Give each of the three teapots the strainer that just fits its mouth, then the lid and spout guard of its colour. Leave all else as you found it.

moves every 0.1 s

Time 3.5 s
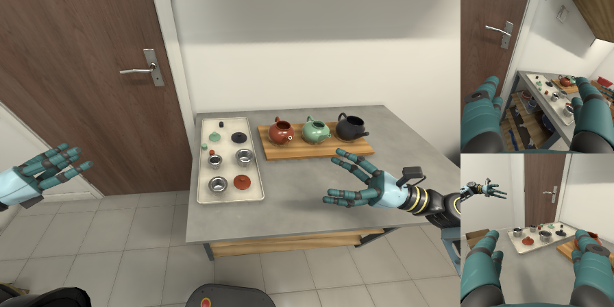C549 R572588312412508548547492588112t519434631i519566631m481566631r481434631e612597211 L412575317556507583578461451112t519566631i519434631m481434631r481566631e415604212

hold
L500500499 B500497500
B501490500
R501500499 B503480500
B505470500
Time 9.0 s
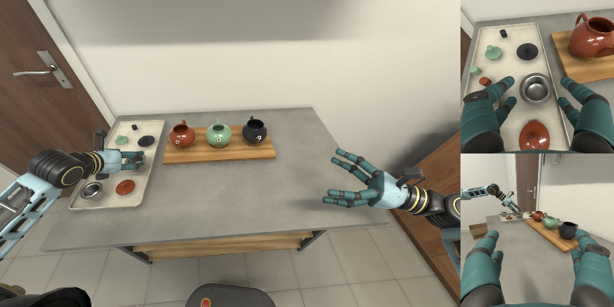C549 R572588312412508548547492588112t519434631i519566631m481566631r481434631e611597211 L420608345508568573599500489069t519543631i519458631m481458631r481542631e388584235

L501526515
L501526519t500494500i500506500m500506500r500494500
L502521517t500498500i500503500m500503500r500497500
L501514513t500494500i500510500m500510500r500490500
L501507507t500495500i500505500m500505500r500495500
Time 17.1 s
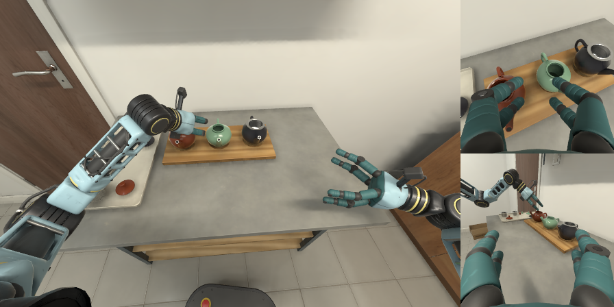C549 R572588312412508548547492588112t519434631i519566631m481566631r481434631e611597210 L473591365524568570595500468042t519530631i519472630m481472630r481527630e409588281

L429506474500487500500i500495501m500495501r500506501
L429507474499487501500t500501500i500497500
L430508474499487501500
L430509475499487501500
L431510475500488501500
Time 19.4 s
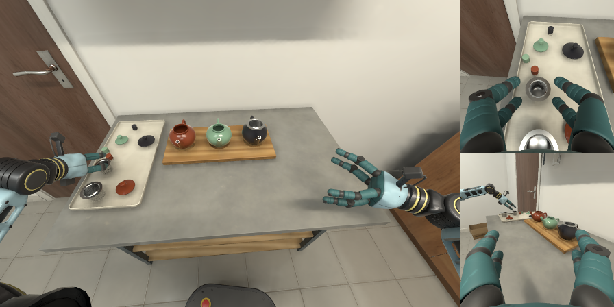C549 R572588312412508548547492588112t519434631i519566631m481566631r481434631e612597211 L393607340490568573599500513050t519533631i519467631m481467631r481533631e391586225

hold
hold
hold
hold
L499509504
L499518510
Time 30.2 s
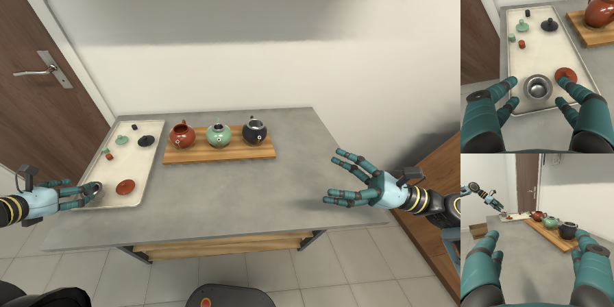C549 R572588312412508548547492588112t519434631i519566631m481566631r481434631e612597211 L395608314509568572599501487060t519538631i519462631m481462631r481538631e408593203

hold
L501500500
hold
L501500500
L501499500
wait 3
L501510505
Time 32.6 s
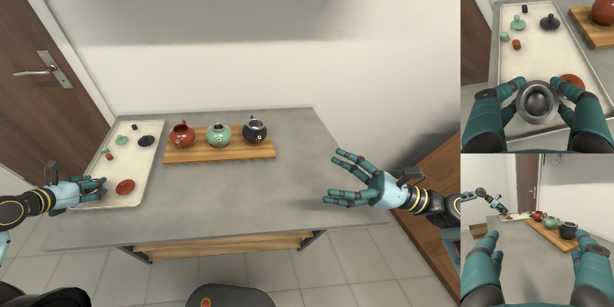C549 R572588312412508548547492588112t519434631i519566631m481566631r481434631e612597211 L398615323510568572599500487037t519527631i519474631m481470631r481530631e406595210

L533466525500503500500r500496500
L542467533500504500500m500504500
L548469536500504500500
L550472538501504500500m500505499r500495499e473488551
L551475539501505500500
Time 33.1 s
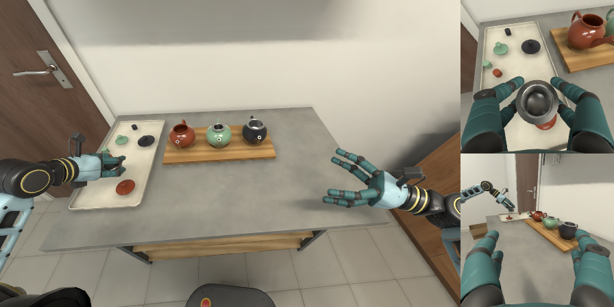C549 R572588312412508548547492588112t519434631i519566631m481566631r481434631e612597211 L415603337513568572598500482039t519527631i519473631m481471632r481529632e396594225

L552477540501505500500m500505499
L552478540500505500500m500506499r500494499
L552479540500505500500
L550480540500505500500
L550481540501505499500m500507499
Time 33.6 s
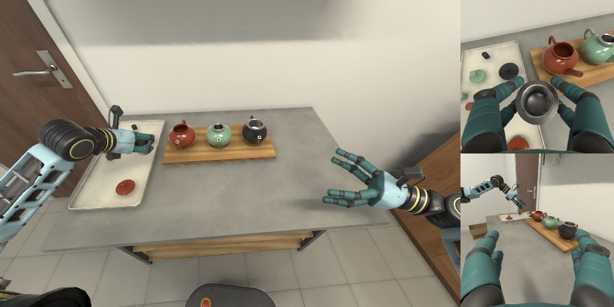C549 R572588312412508548547492588112t519434631i519566631m481566631r481434631e612597211 L434595351517569571597500476039t519527631i519473631m481471632r481529631e389584251

L549481541501505499500m500507498r500493499
L548483540
L545486538501504500500m500507498
L538491532501504500500r500492499
L529495526m500508499r500492498
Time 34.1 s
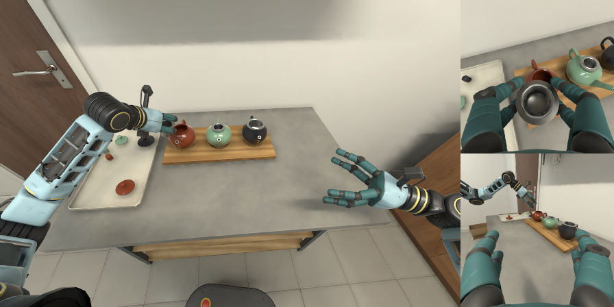C549 R572588312412508548547493588112t519434631i519566631m481566631r481434631e611597210 L452590367520568570596500472039t519527631i519473631m481471631r481529631e400586273

L518498516
Lr500491498
hold
Lm500509498
Lr500491498
Lm500510498
hold
Lm500510498r500490498
hold
L499499498m500511498
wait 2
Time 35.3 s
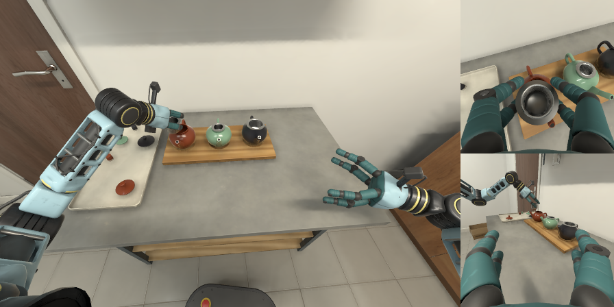C549 R572588312412508548547492588112t519434631i519566631m481566631r481434631e611597210 L456589371522568570596500470039t519527631i519473631m481471631r481529631e404587277

Lr500489498
Lm500512498
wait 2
L502501508r500488498
L505503517500501500500
L507507524m500512497
L508510525
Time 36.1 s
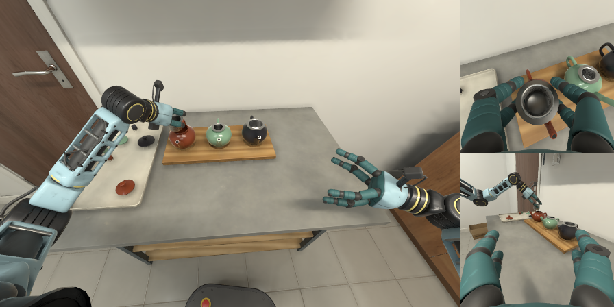C549 R572588312412508548547492588112t519434631i519566631m481566631r481434631e611597210 L458591376522568570595500470039t519527631i519473631m481471631r481529631e406587280

L506514518500500500500m500513497r500487497
L503516511
L501517504
L500516501t500506500i500494500m500507498r500493498
L500512499t500517500i500483500m500494499r500505499
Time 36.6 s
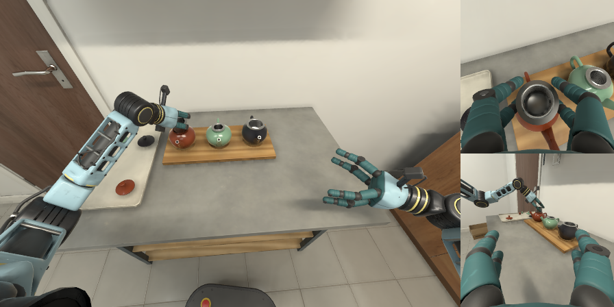C549 R572588312412508548547492588112t519434631i519566631m481566631r481434631e611597210 L459597380522568570595500470045t519531631i519470631m481471631r481529631e410588282

L500508499m500491499r500508499
L500505499t500510500m500489500r500510500
L500504499m500490500r500510500
L499503499m500492501r500508501
Lm500495500r500506500
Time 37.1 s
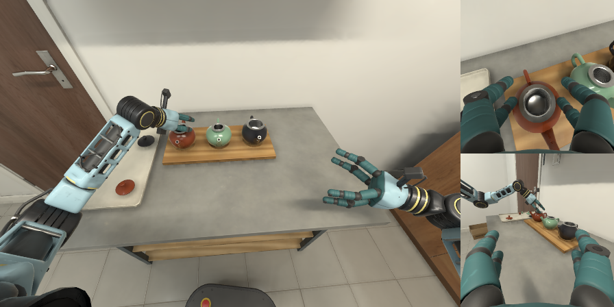C549 R572588312412508548547492588112t519434631i519566631m481566631r481434631e611597210 L459599380522568570595500470072t519544631i519456631m481458631r481542631e410589281

hold
hold
hold
L494489499500499500500
L486480499
L468477498501497500500
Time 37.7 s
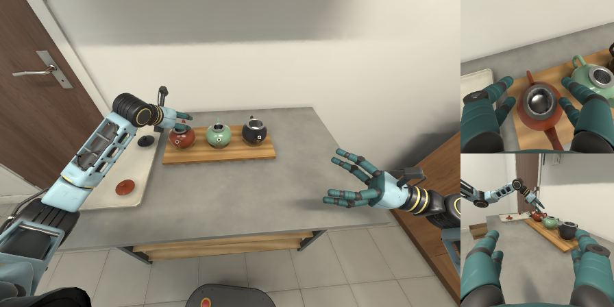C549 R572588312412508548547492588112t519434631i519566631m481566631r481434631e611597210 L456596380522568570596500471072t519544631i519456631m481456631r481544631e409589281

L451483497501495500500t500495500i500505500m500506500r500494500
L437494497501494500500t500488500i500512500m500512500r500488500e471489479
L431503497501493500500m500512500r500488500
L430511498501493500500t500488500i500512500m500512500r500488500
L433517499502493500500t500488500i500512500m500512500r500488500
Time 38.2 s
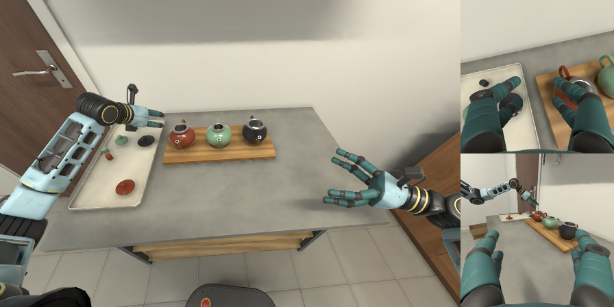C549 R572588312412508548547492588112t519434631i519566631m481566631r481434631e611597210 L432595380516567572598500478045t519530631i519469631m481470631r481531631e399585273

L441525502502493500500t500488500i500512500m500512500r500488500
L451530505501493500500t500497499i500504499m500504499r500496499
L466532508501495500500t500493498i500511497m500510497r500490497
L480529508501496500500t500498500i500503500m500502500r500498500
L491520505t500493499i500509498m500508498r500491498
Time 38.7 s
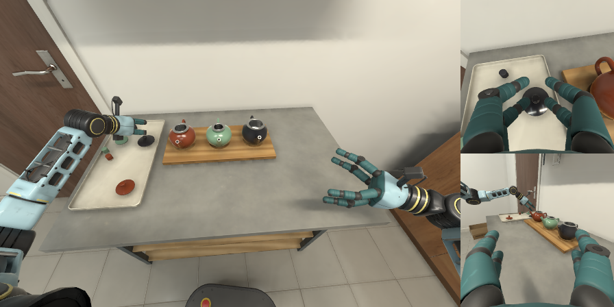C549 R572588312412508548547492588112t519434631i519566631m481566631r481434631e612597210 L416607382511566574599500485023t519519630i519481630m481481630r481520630e396586268

L497511502t500500501i500500501m500500501r500500501
Lt500497499i500505499m500505499r500495499
Lt500502501i500498502m500498502r500502502
Li500498501r500502501
hold
L501501500
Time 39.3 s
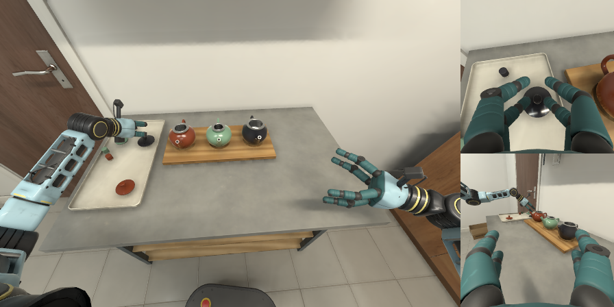C549 R572588312412508548547492588112t519434631i519566631m481566631r481434631e611597210 L416609383511566575599500486022t519519631i519481631m481481631r481519631e397587268

L501509503t500501500m500499500
L502518506500499501500
L501523506
L501522505t500495500i500505500m500506500r500496500
L500516502500500500500m500505500
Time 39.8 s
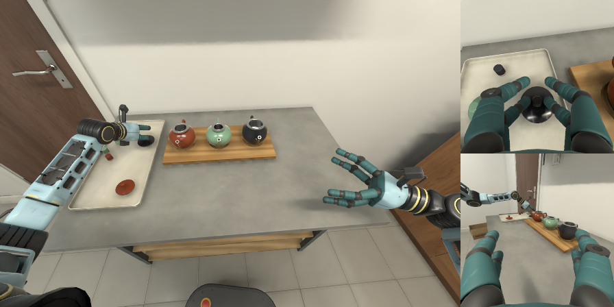C549 R572588312412508548547492588112t519434631i519566631m481566631r481434631e611597210 L416616385509566575599501487018t519517631i519483631m481483631r481518631e399589269

L500510500t500495500i500505500m500505500r500496500
Lt500495500i500505500m500505500r500496500
Lt500499499i500502499m500503499r500499499
Lt500497498i500506498m500507497r500494498
Lt500497498i500506497m500509496r500492497
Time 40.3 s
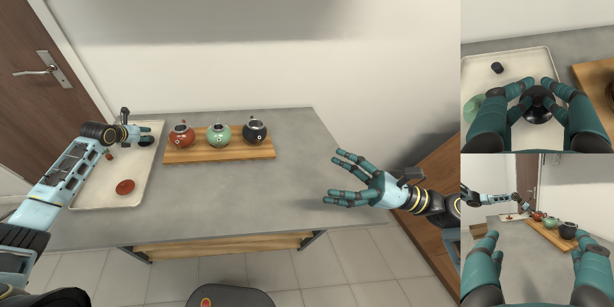C549 R572588312412508548547492588112t519434631i519566631m481566631r481434631e611597211 L416617385510566575599500487006t519512630i519489630m481486631r481516631e400590269

hold
hold
hold
L500495499
L501489499
L503476500500501499500
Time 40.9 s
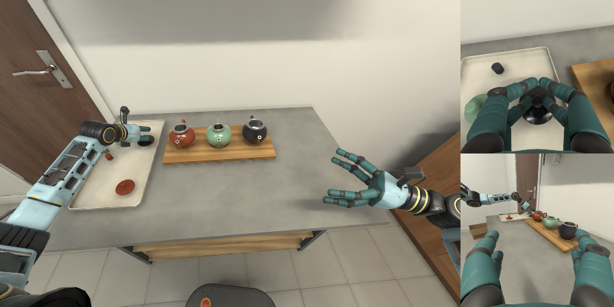C549 R572588312412508548547492588112t519434631i519566631m481566631r481434631e612597210 L416617385510566575599500487001t519510629i519493628m481486631r481515631e400589269

L507464502500502499500e496488508
L518453505500504500500
L531448508500506500500
L546450510501508500500
L557457511501508500500
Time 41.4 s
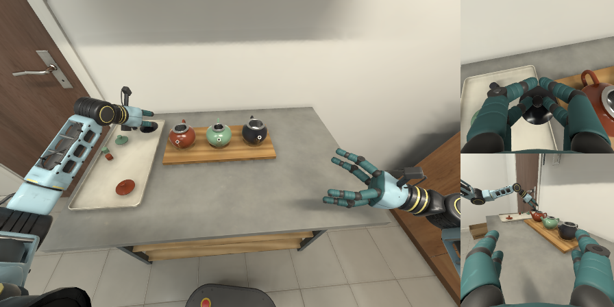C549 R572588312412508548547492588112t519434631i519566631m481566631r481434631e612597210 L427599388515566574598500480000t519510629i519493628m481486631r481515631e401585275

L565466511500509500500
L569474510500509500500
L572479508500510500500
L573484507501510500500
L574487505501510500500e533495526
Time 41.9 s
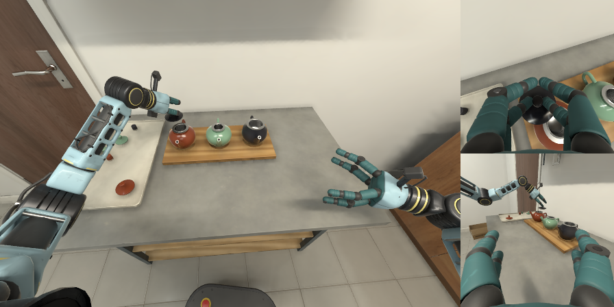C549 R572588312412508548547492588112t519434631i519566631m481566631r481434631e611597210 L454590392524566571595500468000t519510629i519493628m481486631r481515631e412584287

L575489503500510499500
L575491501500510499500
L574493499500511499500
L574494498501511500500
L574495496501510500500
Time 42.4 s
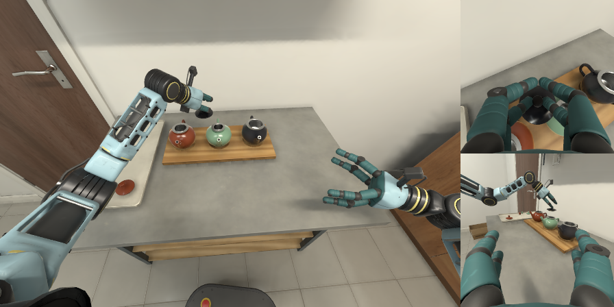C549 R572588311412508548547492588112t519434631i519566631m481566631r481434631e611597210 L484587392534566567589500455000t519510629i519493628m481486631r481515631e427582296

L575496494501510500500
L575497492500509500500
L574497490500509499500e541490511
L573499487500509499500
L569501485500508499500
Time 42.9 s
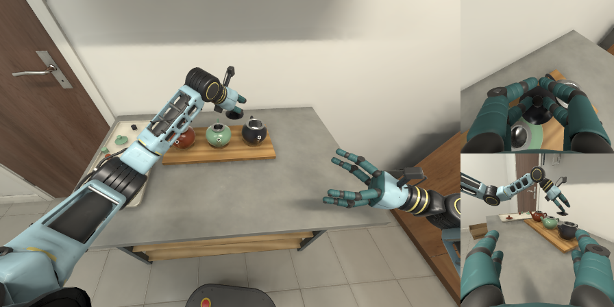C549 R572588311412508548547493588112t519434631i519566631m481566631r481434631e611597210 L514587389542566562583500444000t519510629i519493628m481486631r481515631e443579301

L563503484500508500500
L550507486500506500500
L537509488501505500500
L521507492
L510504495
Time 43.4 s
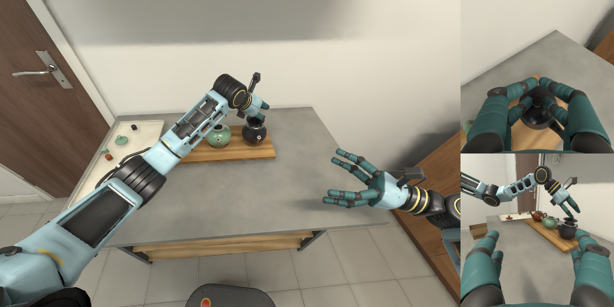C549 R572588311412508548547493588112t519434631i519566631m481566631r481434631e611597210 L531589385546566560579500439000t519510629i519493628m481486631r481515631e454578301

hold
hold
hold
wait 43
L498504499
L498508499500500499500
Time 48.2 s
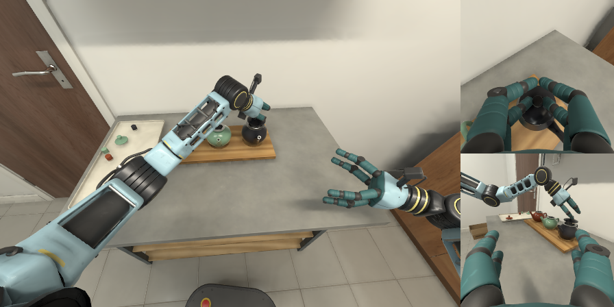C549 R572588311412508548547493588112t519434631i519566631m481566631r481434631e611597210 L532590385546566560579500439000t519510629i519493628m481486631r481515631e455579301

L498511499
L499511499
L499508499t500503500i500497501m500504498r500496498
L499505499t500508502i500490503m500497500r500502500
Lt500511502i500486503m500492500r500506500
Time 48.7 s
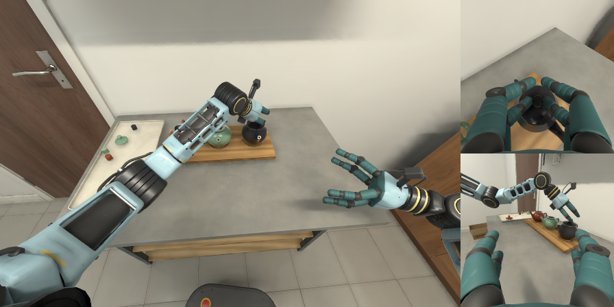C549 R572588311412508548547493588112t519434631i519566631m481566631r481434631e611597210 L532594385547565560579500439011t519515630i519488630m481484631r481517631e455581300

Lt500509501i500488502m500492500r500506500
hold
Lt500502500
Lm500499500
hold
L498497499
L493487499500499500500
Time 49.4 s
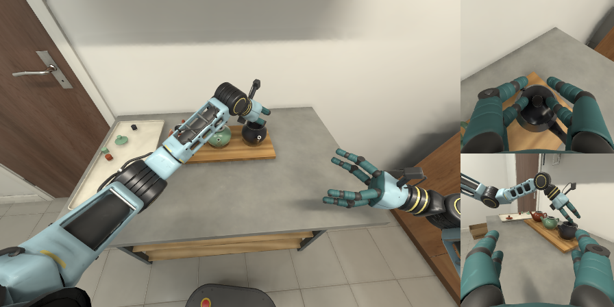C549 R572588311412508548547492588112t519434631i519566631m481566631r481434631e611597210 L532594385547565560579500439027t519522631i519478631m481478631r481522631e454581300

L484477499500498501500
L466473498500495501500e478495504
L449475498500493500500i500501500e466500502
L436484498500492500500t500497499i500506498m500505499r500495499
L429492498500491500500t500498500i500502500m500503500r500497500
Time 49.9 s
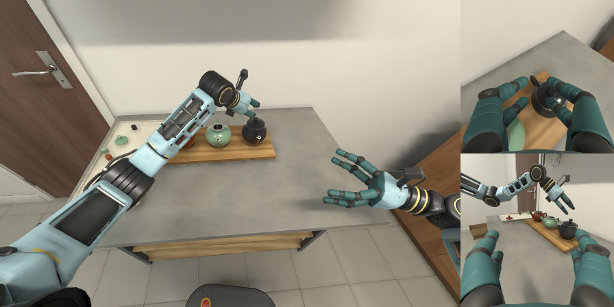C549 R572588311412508548547493588112t519434631i519566631m481566631r481434631e611597210 L518586385543565563583500444025t519521631i519480631m481478631r481521630e445580300

L426498497499491500500t500497499i500504499m500504499r500496499
L426503497499490500500t500501501i500499501m500499501r500502501
L426506497499490500500t500498500i500504499m500504499r500496499e454510482
L425508497500489501500t500501501i500499501m500499501r500502501
L425509497500489501500t500500501r500500501
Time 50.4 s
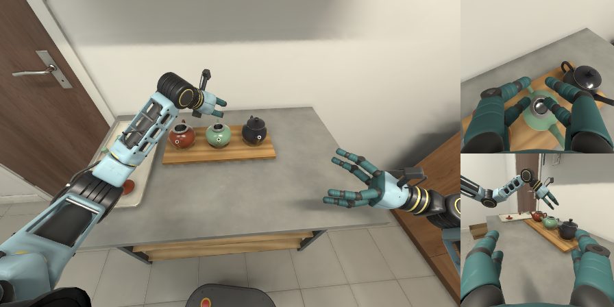C549 R572588311412508548547492588112t519434631i519566631m481566631r481434631e611597210 L490586384534566567589500455020t519519631i519483630m481482630r481518630e427585294

L426510497500489500500
L426511498500489500500m500499500
L427512498500489500500i500499500
L427512498500489501500e464499475
L427512497500488501500t500500499
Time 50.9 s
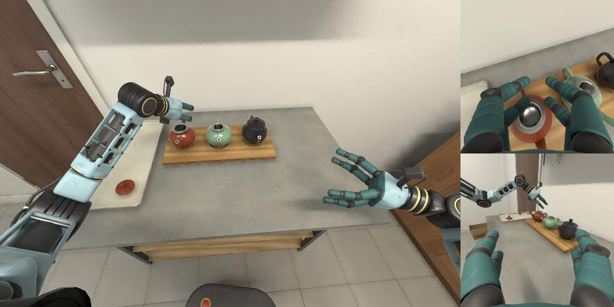C549 R572588312412508548547492588112t519434631i519566631m481566631r481434631e611597210 L461591384524565572595500468023t519520632i519481631m481480631r481519631e412587285

L427513497500488500500
L428513497500488500500
L428514498500489500500
L428514498500489501500
L428514498500489501500
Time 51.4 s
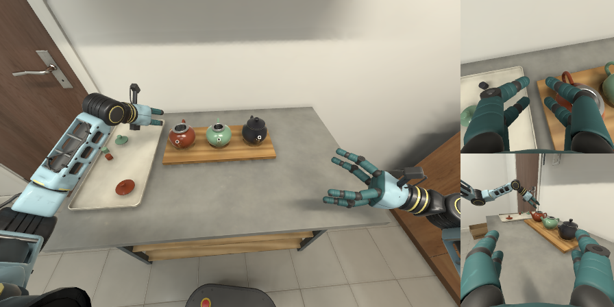C549 R572588312412508548547492588112t519434631i519566631m481566631r481434631e611597210 L435596383514565574598499482023t519520631i519481631m481480631r481519631e401586274

L428515498500490501500e481491480
L428515498500490500500e483490483
L429516498500490500500e485491485
L433517498500491500500
L439517499500492501500
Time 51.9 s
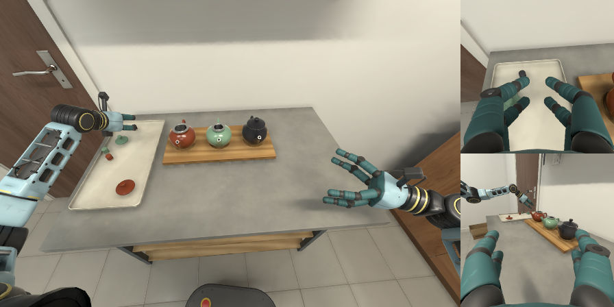C549 R572588312412508548547492588112t519434631i519566631m481566631r481434631e612597211 L404603383503566575600499496023t519520631i519481631m481480631r481519631e394583267

L451516501500493501500
L464516502
L478511501500496500500
hold
hold
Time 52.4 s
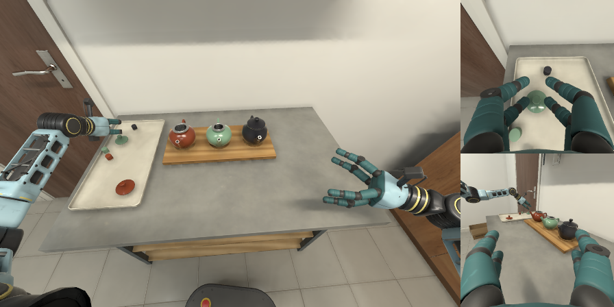C549 R572588312412508548547492588112t519434631i519566631m481566631r481434631e612597210 L389608384498566575600500503023t519520631i519481631m481480631r481519631e394583267

hold
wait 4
L501499500
hold
L501499499
hold
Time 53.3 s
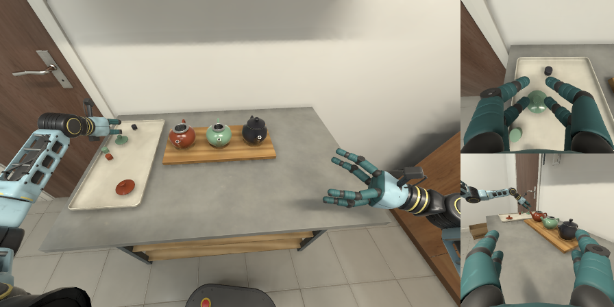C549 R572588312412508548547492588112t519434631i519566631m481566631r481434631e612597210 L389609384497566575600500504023t519520631i519481631m481480631r481519631e394583267

hold
hold
L500509503500501501500
L500519506
L501524507
L501523505t500496500i500506500m500505500r500494500
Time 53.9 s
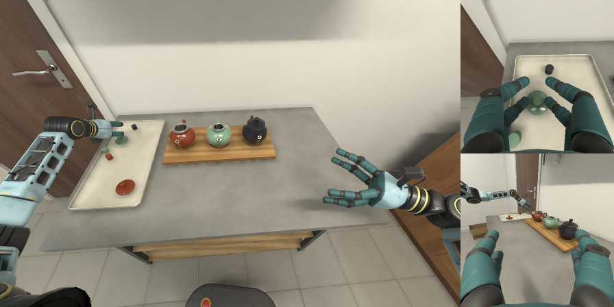C549 R572588312412508548547492588112t519434631i519566631m481566631r481434631e612597211 L389613386498566575600500503023t519520631i519481631m481480631r481519631e396584268

L500515502
L500509500t500496500i500506500m500505500r500494500
Lt500496500i500505500m500505500r500495500
Lt500496500m500499500r500499499
Lt500499500i500502499m500502499r500496499
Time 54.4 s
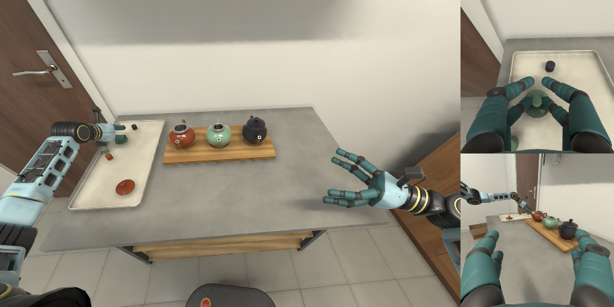C549 R572588312412508548547492588112t519434631i519566631m481566631r481434631e611597211 L389617387498566575600501503009t519513631i519488631m481484632r481515632e397586269

L500501500t500498498i500506497m500508497r500491496
Lt500497498i500507496m500510496r500490496
Li500506497m500509497
L500500499t500499500i500503499
hold
L500497499
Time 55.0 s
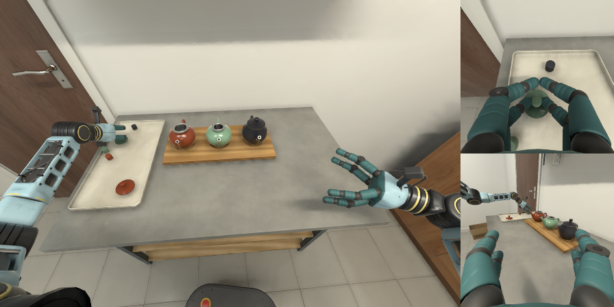C549 R572588312412508548547492588112t519434631i519566631m481566631r481434631e612597211 L389617387497566575600501503000t519511629i519495628m481485631r481514631e397586269

L500492499501500499500
L503481499
L507469499501501500500
L519459498501502500500
L534453498500504500500
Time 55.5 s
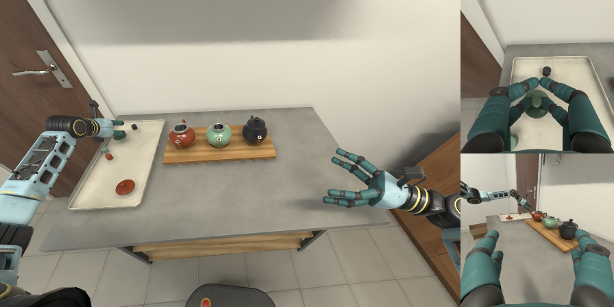C549 R572588312412508548547492588112t519434631i519566631m481566631r481434631e612597210 L392610386498565576600500502000t519511629i519495628m481484631r481514631e396584269

L549455498500505500500e500492508
L559459498500506500500e503494511
L566466497500507500500
L569472496500507500500
L572476496500507499500
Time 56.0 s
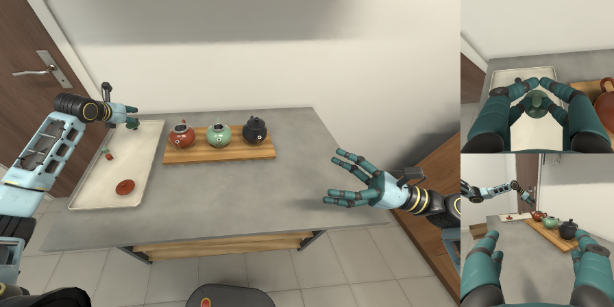C549 R572588312412508548547492588112t519434631i519566631m481566631r481434631e612597210 L414595386504565576600500495000t519511629i519495628m481484631r481514631e397582273

L573480497500508499500
L573483497500508499500
L574486497500508500500
L574488497500508500500
L574490497500508500500e529503524
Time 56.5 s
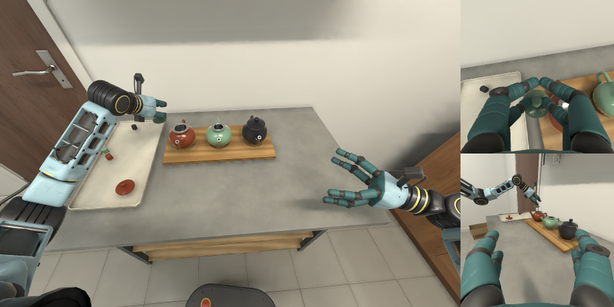C549 R572588312412508548547492588112t519434631i519566631m481566631r481434631e611597210 L443588385511566575599500485000t519511629i519495628m481484631r481514631e406585281

L574492496501508500500e531502523
L575494496501507500500e533502523
L575497496500507499500
L575500497500507499500
L572503497500507499500
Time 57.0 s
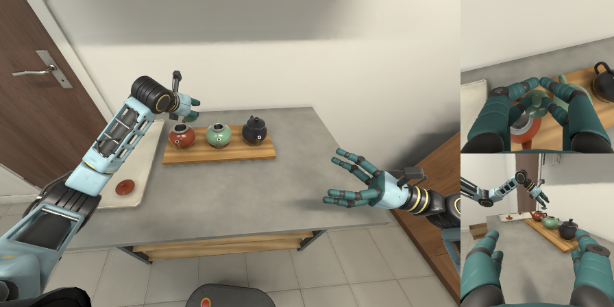C549 R572588312412508548547493588112t519434631i519566631m481566631r481434631e611596210 L472587384519566573597500475000t519511629i519495628m481484631r481514631e420586291

L567506496500506500500
L555510496501505500500
L542513497
L526511498501503499500
L513507498
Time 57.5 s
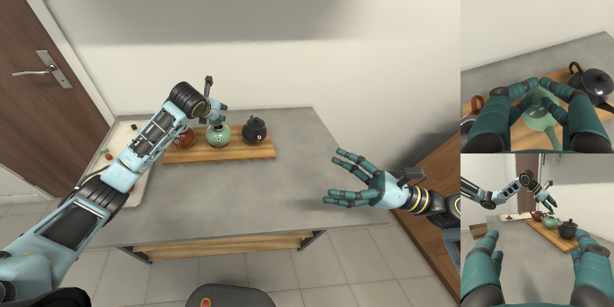C549 R572588312412508548547492588112t519434631i519566631m481566631r481434631e611596210 L494590383523565572595500469000t519511629i519495628m481484631r481514631e432588294

hold
L501501499500500500500
hold
L499499499
hold
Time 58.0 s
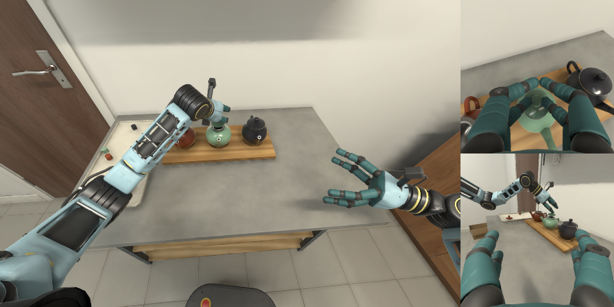C549 R572588312412508548547493588112t519434631i519566631m481566631r481434631e611596210 L495591383523565572595500469000t519511629i519495628m481484631r481514631e433588294

hold
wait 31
L499500499
L499504499e498498500
L499509499499500500500
L499512499
